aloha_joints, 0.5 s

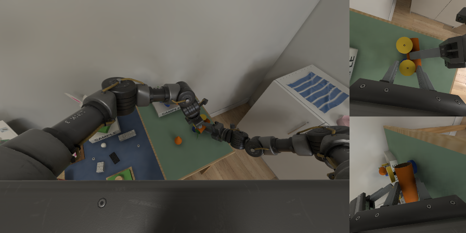R joints 45 43 -114 87 30 -1 -32, 498 -174 42, 59 68 -43, -28 -33 -90, 40. L joints 67 -8 -102 65 -53 -19 -85, 499 -128 83, 14 -30 -94, -88 -47 2, 48. Torso joints 849. Base. Head 0 58. Camera 119 -1 769, 52 0 -85, 0 -100 0
[1.170, -0.145, -1.772, 1.138, -0.920, -0.335, -1.481, 0.43, 0.786, 0.742, -1.982, 1.511, 0.518, -0.017, -0.557, 0.36, 0.849, 0.000, 0.000, 0.000, -0.003, 1.019]

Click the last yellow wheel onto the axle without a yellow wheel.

[1.184, -0.139, -1.760, 1.162, -0.940, -0.338, -1.463, 0.10, 0.786, 0.742, -1.982, 1.512, 0.518, -0.017, -0.557, 0.35, 0.849, 0.000, 0.000, 0.000, -0.004, 1.019]
